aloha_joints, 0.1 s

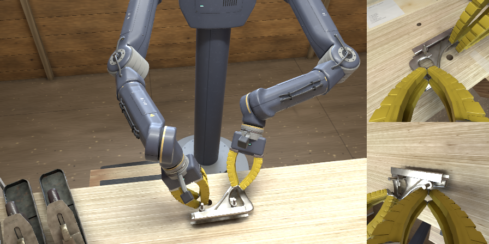R joints 72 14 -56 42 -132 96 -13, 815 -127 34, 11 41 -90, 9 -91 -40, 1. L joints 69 18 -80 84 -163 69 32, 778 -15 34, 66 -27 -70, -38 -93 0, 0. Camera 1345 -196 880, -70 3 -71, 5 100 -1
[1.203, 0.315, -1.393, 1.470, -2.848, 1.211, 0.558, 0.00, 1.254, 0.253, -0.983, 0.741, -2.301, 1.684, -0.226, 0.01]

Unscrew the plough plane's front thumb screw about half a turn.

[1.199, 0.313, -1.393, 1.466, -2.849, 1.208, 0.559, 0.00, 1.283, 0.236, -1.058, 0.754, -2.366, 1.706, -0.183, 0.00]
